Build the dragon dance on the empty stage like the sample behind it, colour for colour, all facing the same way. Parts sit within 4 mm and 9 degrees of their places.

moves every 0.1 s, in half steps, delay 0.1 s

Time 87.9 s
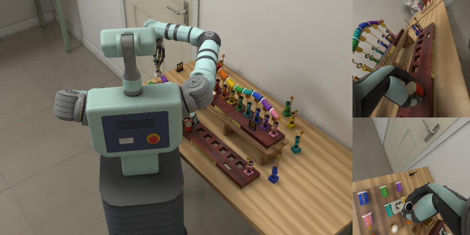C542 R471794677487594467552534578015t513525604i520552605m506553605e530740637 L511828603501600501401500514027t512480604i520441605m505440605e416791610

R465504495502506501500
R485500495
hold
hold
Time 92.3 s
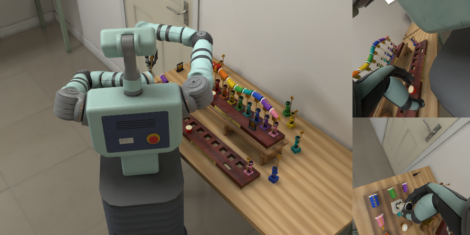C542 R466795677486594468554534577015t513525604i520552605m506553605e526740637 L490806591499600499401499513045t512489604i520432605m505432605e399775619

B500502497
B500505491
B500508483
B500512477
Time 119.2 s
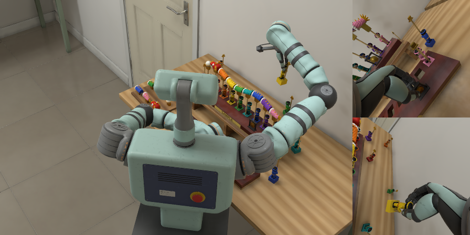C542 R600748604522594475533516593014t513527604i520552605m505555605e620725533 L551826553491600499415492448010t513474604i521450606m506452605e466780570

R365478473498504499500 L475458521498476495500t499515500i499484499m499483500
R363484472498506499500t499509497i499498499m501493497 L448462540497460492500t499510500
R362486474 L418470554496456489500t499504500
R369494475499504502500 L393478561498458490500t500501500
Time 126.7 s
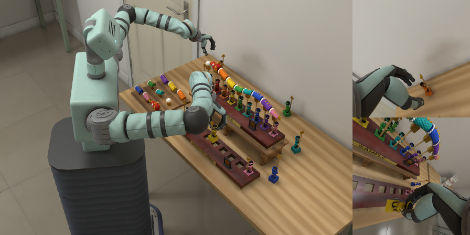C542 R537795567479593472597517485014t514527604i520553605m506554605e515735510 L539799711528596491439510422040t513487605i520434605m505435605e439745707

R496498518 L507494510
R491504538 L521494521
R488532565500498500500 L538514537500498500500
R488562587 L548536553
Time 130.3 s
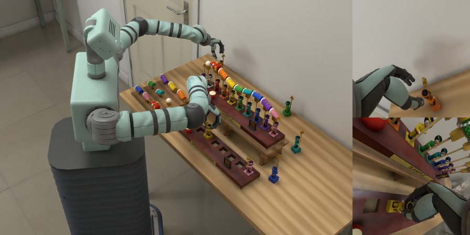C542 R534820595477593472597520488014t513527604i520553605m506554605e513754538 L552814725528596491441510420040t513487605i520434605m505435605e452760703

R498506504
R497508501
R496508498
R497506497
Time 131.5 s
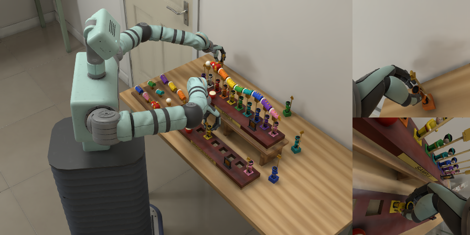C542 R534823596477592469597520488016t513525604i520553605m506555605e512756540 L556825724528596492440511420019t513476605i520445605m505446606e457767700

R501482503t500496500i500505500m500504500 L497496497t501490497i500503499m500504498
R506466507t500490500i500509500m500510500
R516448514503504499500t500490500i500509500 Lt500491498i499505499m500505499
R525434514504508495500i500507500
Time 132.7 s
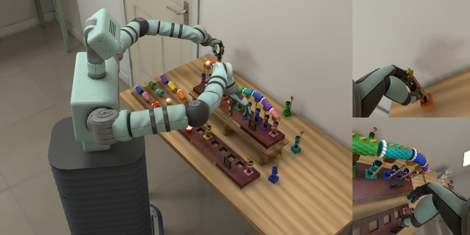C542 R565789573487598488593508464039t513514604i520565605m506566605e516738517 L551808725527596493440511421016t513474604i520445605m505446605e449754705

R575468389505516489500 L455372479502512505500
R576478388506516487500 L454376466504514506500
R574496393505518485500 L451382449505520504500
R566522405505522485500 L448392432505526504500
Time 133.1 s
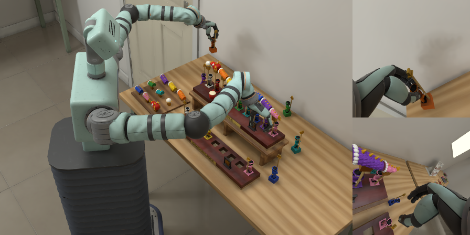C542 R583783549494600494588502452040t513514604i520565605m506566605e515740505 L541781719523597494432512428016t513474604i520445605m505446605e438739707

R551562433506524483500 L449408415504530506500
R535596461505526480500 L450424402504534506500
R519606487502524481500 L452440390503536503500
R507600503502518486500 L455454382503538503500
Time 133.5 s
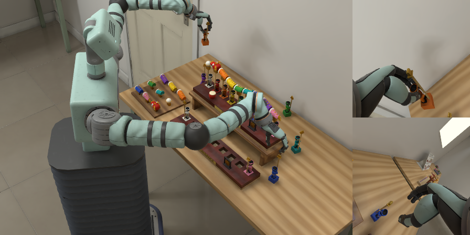C542 R594799536506600498577494436040t513514604i520565605m506566605e515751505 L530763700519598493417512446016t513474604i520445605m505446605e428728705

R498572508502512490500 L460462378503540503500
R497542507502508492500 L463466375501542503500
R496518505 L468468373499544502500t502491497m500505498
L474472369499544502500e543512502
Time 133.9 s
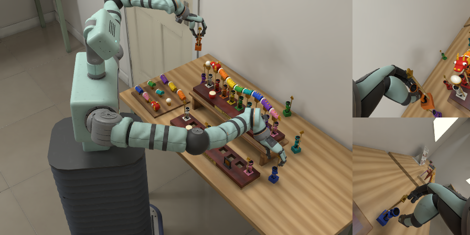C542 R595813538512599498570490430040t513513604i520565605m506566605e515757508 L522755673514599491404511474016t513474604i520445605m505446605e428727705

L484476367499546502500e565518502
L494480370497546501500e585526497
L505486370493546501500
L513498372491546500500
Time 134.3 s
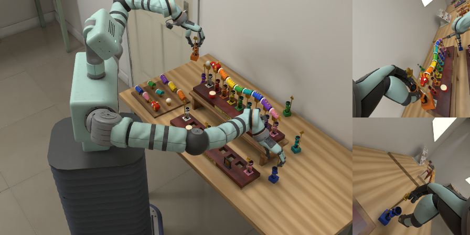C542 R595814538512599498570490430040t513513604i520565605m506566605e515757508 L520751645509599486401510507016t514474604i520445605m506446605e445731704

L517526382491544500500
L518558394492540503500
L513586414492532503500
L510608432492524503500
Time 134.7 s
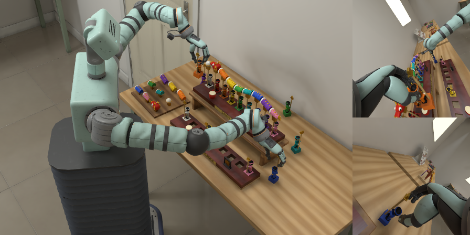C542 R595814538512599498570490430040t513513604i520565605m506566605e515757508 L524761620502598479407510536016t514474604i520445605m506446605e464743698

L506618448492518503500
L505624460492514503500
L504626469493510501500e507602479
L501622474496508500500e499598478
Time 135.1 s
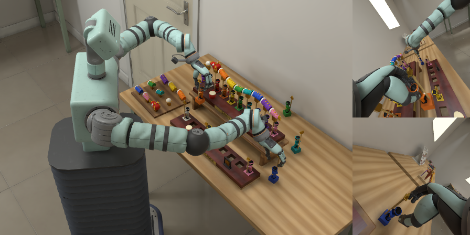C542 R595814538512599498570490430040t513513604i520565605m506566605e515757508 L526787610496596474413510548016t514474604i520445605m506446605e468763695

L500610480497506501500t500492498e491584481
L500592487497504501500
L500562491497502501500
L498536495
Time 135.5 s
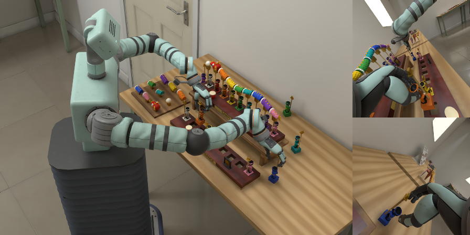C542 R595814538512599498570490430040t513513604i520565605m506566605e515757508 L526811606494596472415510551016t513474604i520445605m506446605e466778691

L497516497
L498502499
hold
hold
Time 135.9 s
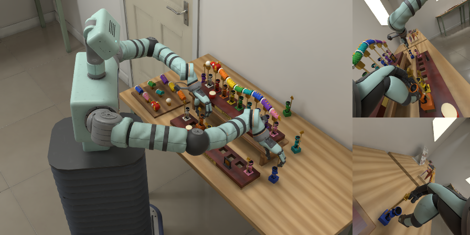C542 R595814538512599498570490430040t513513604i520565605m506566605e515757508 L526814606494596471415510551016t513474604i520445605m506446605e466779691

hold
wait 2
L501498498499500502500
L503502499501500507500
L504506500501498512500
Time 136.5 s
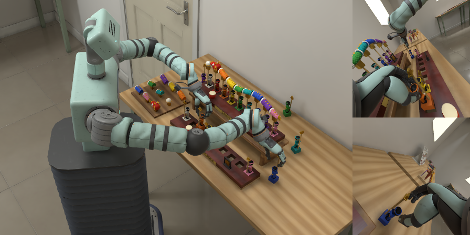C542 R595814538512599498570490430040t513513604i520565605m506566605e515757508 L527815606492595471414508551016t513474604i520445605m506446605e467779690

L506506501501496512500
L506506501499498511500
L504504500500498509500
L500502500499498502500
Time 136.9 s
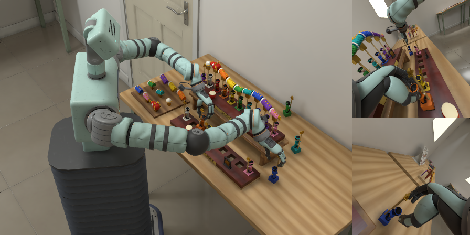C542 R595814538512599498570490430040t513513604i520565605m506566605e515757508 L528817606484594471413500549016t513474604i520445605m506446605e469778689

L498502499499500493500
L498502499498500490500
L496502500496500489500
L491504500498500490500
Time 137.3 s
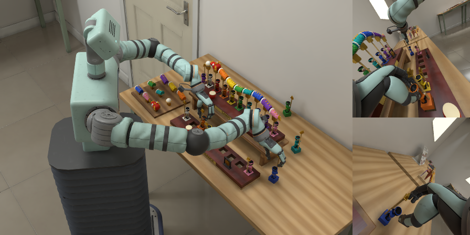C542 R595814538512599498570490430040t513513604i520565605m506566605e515757508 L528818606490595469413507549016t513474604i520445605m506446605e466781690

L491506500500500491500
L492506498502500492500
L489504499502500492500
L489506499501500494500
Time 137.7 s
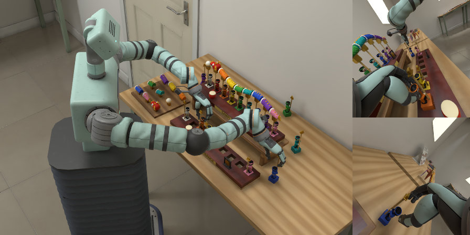C542 R595814538512599498570490430040t513513604i520565605m506566605e515757508 L527820607496595470414512549016t513474604i520445605m506446605e463783690

L494506499
L498508499
L498510499
L498506499
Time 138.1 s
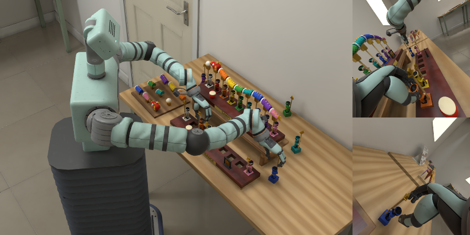C542 R595814538512599498570490430040t513513604i520565605m506566605e515757508 L526822607497595470414513549016t513474604i520445605m506446605e462785690

hold
hold
R499502497t500501500 Lt500492498i500504499
R502526496498498499500t500507500i500494500m500495500 Lt500496499i500502499m500502499
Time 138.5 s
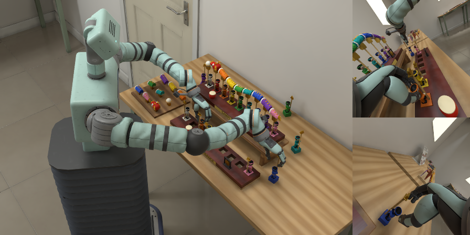C542 R595814538512599498570490430039t513514604i520565605m506566605e515758508 L526823607497595470414513549016t513474604i520445605m506446605e462785690

R503548497498496499500t500512500i500489500m500489500 L499498497t500501500i499500500m500499500
R503548499t500512500i500489500m500489500 Li500499500
R502538496t500501500i500499500m499500500 Lt500501500i500498500m500498500
R501518498t500505499i500498500m499499500 Lt500502500i500497500m500498500
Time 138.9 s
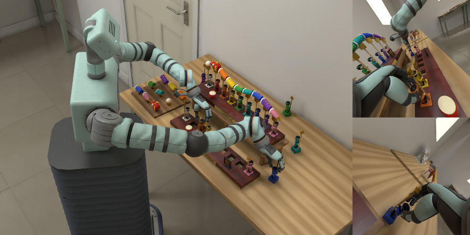C542 R596824537512599497572489431020t513524605i520556605m506556605e515764512 L526823607497595470414513549019t513476604i520443605m506445605e462785690

Rt500498500i500500501m500496500 L497494501t500503500i500496500m500496500
Rt500502500i500498500m500498500 L498480504t500510500i500491500m500491500
Rt500506498i499496499m500497499 L498462508i500493500m500491500
Rt501509498i499495499m500497499 L500436520500498500500
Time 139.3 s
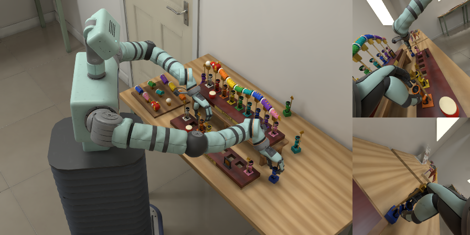C542 R597825537513599497572489431018t513525604i520555605m505555605e515764512 L526819608497595470414513549034t513484604i520436605m506437605e462782691

Rt501506498i500497499m500498499 L502410529499496502500
R496496498t501505499i500496499m500497499 L505392537499494502500
R496494498t500505499 L505382542499494502500
R496480498500498500500t500506499 L506376545500492504500
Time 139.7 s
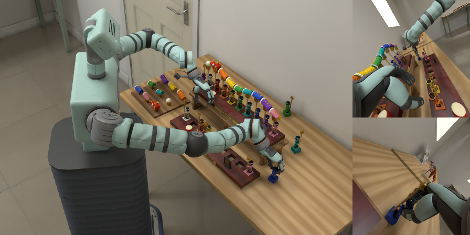C542 R597825537513599497572489431016t513526604i520554605m505554605e515764512 L528796616497595469412512545039t513486604i520434605m506434605e462766698

R494460499500494500500i499496499m500497499 L509374546500492504500
R490432502500486500500t501507498e504456467 L510376549500490504500
R484404506500476500500i499495499m500496499 L513380552499488506500
R473386510500466500500t501508498 L518386557499484506500
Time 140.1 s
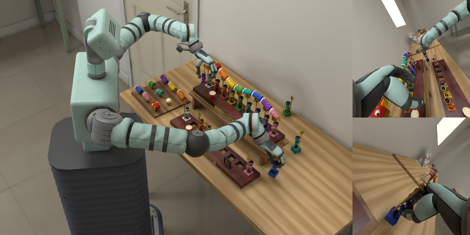C542 R595811538513599498579489439015t513527604i520554605m505554605e515755504 L531769628496595469408509538039t513486604i520434605m506434605e460748701

R463382518502456501500t501509498i499495499m500495499 L522398561497480505500
R445398528501446503500 L531430561497476507500
R430422536499436502500i499494498 L541468563497472512500
R417456546499430502500e474478437 L556502574493462515500
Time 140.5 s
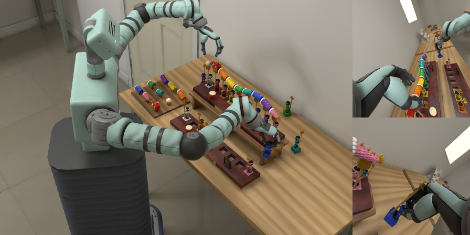C542 R584790544513599503596489475014t513527604i520553605m505554605e511744488 L538754642496594465402503521039t513486604i520434605m506434605e459740700

R410484551501430503500e473490444 L566522581491454514500
R405500553501428503500 L568532582491454514500
R402506554502426501500 L561540577491456514500
R402506554502426501500 L550568563491464509500
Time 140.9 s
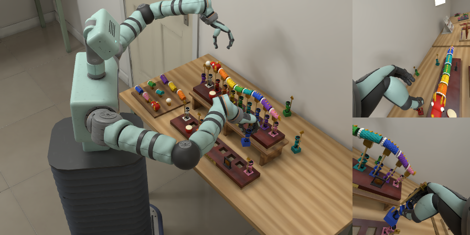C542 R563789556509599509595489529014t513527604i520553605m505553605e506744477 L552760660498590457401492487039t513486604i520434605m506434605e463741699

R402506554501426503500 L539596549493470506500
R404506555501428503500 L525616536496476505500
R404506555501426503500 L518628528497482503500
R408508552501426503500 L513632519497486501500
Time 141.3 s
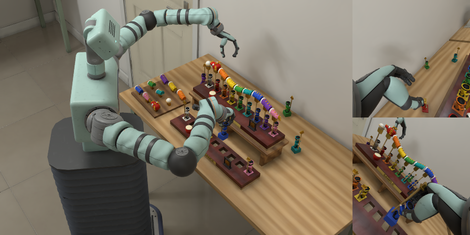C542 R542791568502599512565490575014t513527604i520553605m505553605e504746475 L560784669502588452406486470039t513486604i520434605m506434605e464752699

R415510551501428503500 L509626515497490501500
R427510543501434503500 L506614511497492501500
R443508533502444501500 L504594506500494500500
R462506520502460501500 L499564502500496500500
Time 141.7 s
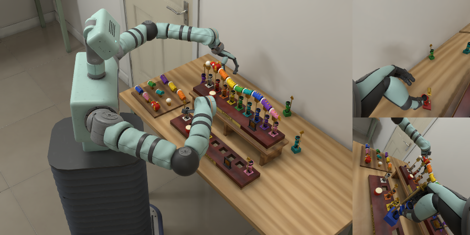C542 R526794578496599511522490597014t513527604i520553605m505553605e507750479 L562810672505587451408485465039t513486604i520434605m506434605e464764697

R478504510502476501500 L498536499
R488500503502488501500 L499514497
Rt500509497i500496499m500495498
L496496498
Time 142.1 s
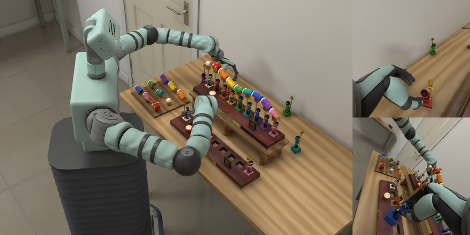C542 R523795579494599511511489599014t513527604i520553605m505553605e508752480 L562815672505587450408485464039t513486604i520434605m506434605e464767696

hold
hold
Rt500506499i499497500m500497499
hold
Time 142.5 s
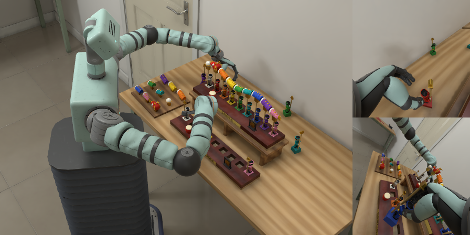C542 R524795579494599511511489599014t512527604i521553605m506553605e508752480 L562815672505587450408485464039t513486604i520434605m506434605e464766696

Rt501506499i499497499
hold
hold
L500520485t500494500i500505500m500505500
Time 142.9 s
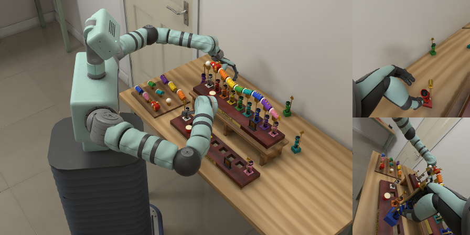C542 R524795579494599511511489599015t513526604i520553605m506553605e508752480 L562815672505587450408485464039t513486604i520434605m506434605e464766696

L504544473t500489500i500511500m500511500
L504544473t500488500i500512500m500512500
L501532478t500499500i500501500m499500500
L499516488t500495499i500502499m500502499
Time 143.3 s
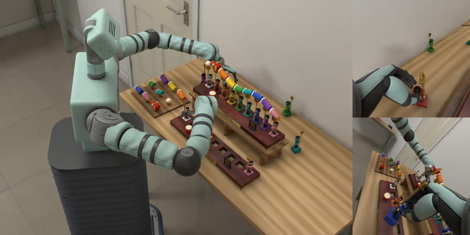C542 R524795579494599511511489599015t513526604i520553605m506553605e508752480 L563824667505587450408485464020t513477604i520444605m506444605e466772694

Lt500502500i500504500m500504500
L496496498t500498500i500503500m500503500
Lt500495499i499504500m500503500
Lt501490498i499503499m500503499
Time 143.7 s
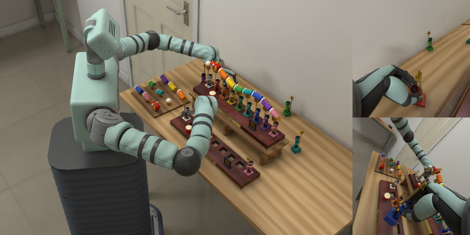C542 R523795579494599511511489599015t513526604i520553605m506553605e508752480 L563825667505587451408485464018t513476604i520446605m505446605e466772693

Li499504499
Lt501491497i500506498m500505498
L499494497
L498480499t501492498
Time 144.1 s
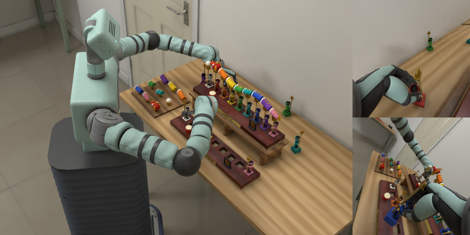C542 R524795579494599511511489599015t513526604i520553605m506553605e508752480 L563825667505587451408485464015t513474604i520447605m506447605e466772693

L498464499501502498500
L497442501
L499420502500504500500
L501402503500506500500
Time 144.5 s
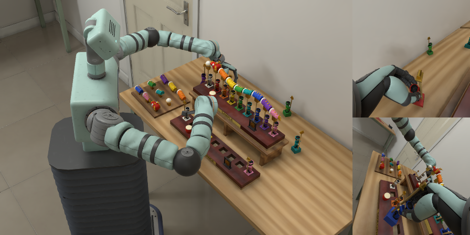C542 R524795579494599511511489599015t513526604i520553605m506553605e508752480 L563813667505587451407485465015t513475604i521447605m506448604e466766695

L502386505500508500500
L500374504500508500500
L501364503500508500500
L502362501502510501500
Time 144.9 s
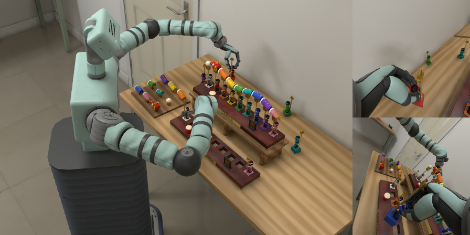C542 R524795579494599511511489599015t513526604i520553605m506553605e508752480 L564786669502587451405485471015t513475604i521447605m506448604e467755696

L501362498500512500500
L500362496499514502500
L498366490500516500500
L490382473500522500500
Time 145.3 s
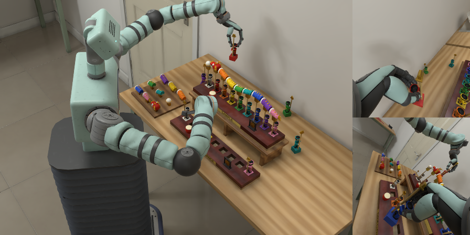C542 R524795579494599511511489599015t513526604i520553605m506553605e508752480 L564757668496587451403485481015t513475604i521447605m506448604e473742692

L476402452500526500500
L456430424500526500500
L436454404500526500500
L425476395500524500500
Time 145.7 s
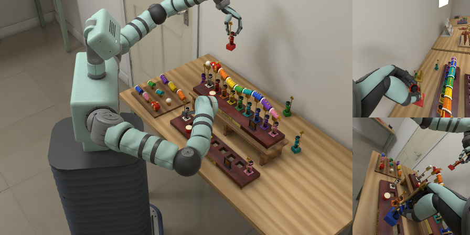C542 R524795579494599511511489599015t513526604i520553605m506553605e508752480 L555741653486587453401485501014t513475604i521447605m506448604e474735690

L420496392500522500500
L421524400499520502500
L427552409499518502500t502491497m499503499
L434580423497514501500
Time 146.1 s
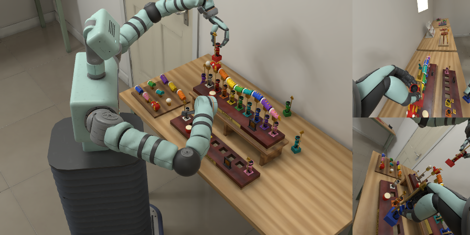C542 R523795579494599511511489599015t513526604i520553605m506553605e508752480 L538746631480588456402485516014t513474604i521447605m506448604e470737694

L442600440497512501500
L449614457499510502500
L456624466499508502500
L462626473497506501500
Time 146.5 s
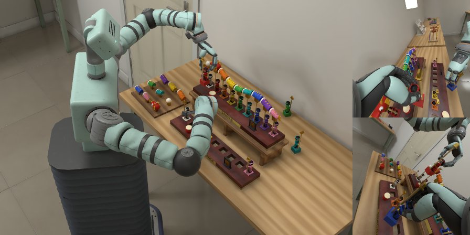C542 R524795579494599511511489599015t513526604i520553605m506553605e508752480 L527771621476587458404485523014t513474603i521447605m505448604e466748697

L465628480
Rt501507498m499496498 L470626484500504500500
L475622488
L477606492
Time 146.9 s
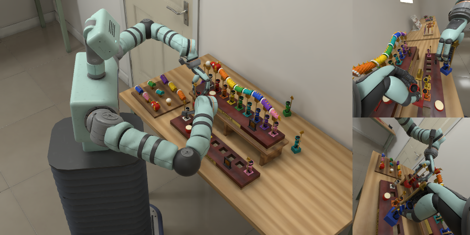C542 R524795579494599511511489599014t513526604i520553605m505553605e508752480 L521800617475587458405485526014t513474603i521447605m505448604e462763699

L482582496
L487556499500502500500
L493532497
L496512498
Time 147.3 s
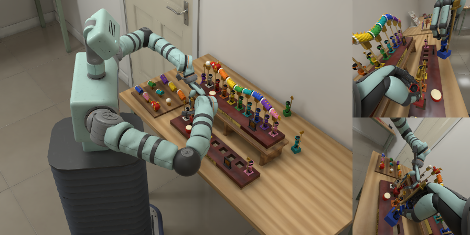C542 R523795579494599511511489599014t513527604i520553605m505553605e508752480 L518814616474587458405485527014t513474603i521447605m505448604e459772698

Lt501492498i498507498
L498496499
hold
hold
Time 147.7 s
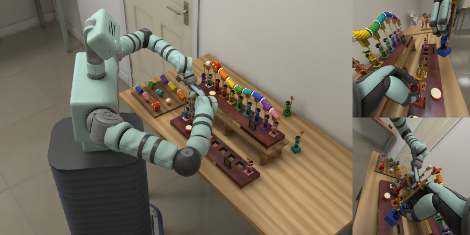C542 R524795579494599511511489599014t513527604i520553605m505553605e508752480 L518814616474587458405485527014t513474604i520447605m505448604e459772698

hold
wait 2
L501500498500498504500
L503504499497494512500
L507504499495492515500
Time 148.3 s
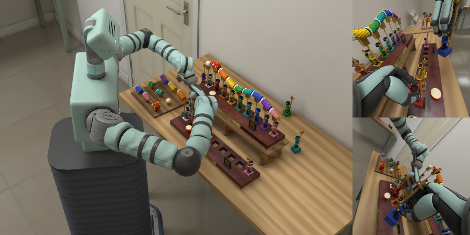C542 R524795579494599511511489599014t513527604i520553605m505553605e508752480 L519815616471585456405481525014t513474604i520447605m505448604e460772697

L507506499496492518500
L506506501497494516500
L504506500497494512500
L500504500497496503500
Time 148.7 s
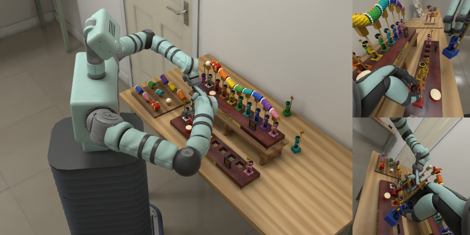C542 R524795579494599511511489599014t513527604i520553605m505553605e508752481 L520817616464580452407470521014t513474604i520447605m505448604e462772696

L498502499498498495500
L498502499500500491500
L496502500500500491500
L494504499500500491500
